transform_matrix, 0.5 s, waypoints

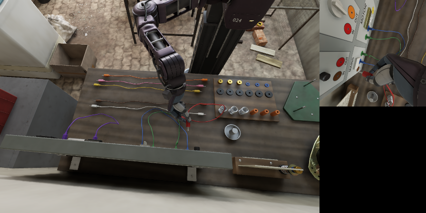R 597 -242 224, 55 72 -43, 2 -52 -85, 1, tips 15 30 105, 14 49 105, 5 38 53, -9 36 47, -19 35 43. Base. Camera 752 -312 739, -36 -6 -93, -9 100 -3
matrix: 0.834 0.016 0.552 0.597 -0.464 -0.522 0.716 -0.242 0.300 -0.853 -0.428 0.224; gripper: 0.001; thumb: 0.015 0.030 0.105; index: 0.014 0.049 0.105; middle: 0.005 0.038 0.053; ring: -0.009 0.036 0.047; little: -0.019 0.035 0.043
base: 0.000 0.000 0.000

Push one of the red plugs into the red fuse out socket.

matrix: 0.822 -0.001 0.569 0.662 -0.493 -0.501 0.712 -0.247 0.284 -0.866 -0.412 0.215; gripper: 0.000; thumb: 0.017 0.052 0.096; index: 0.017 0.029 0.096; little: -0.018 0.035 0.044
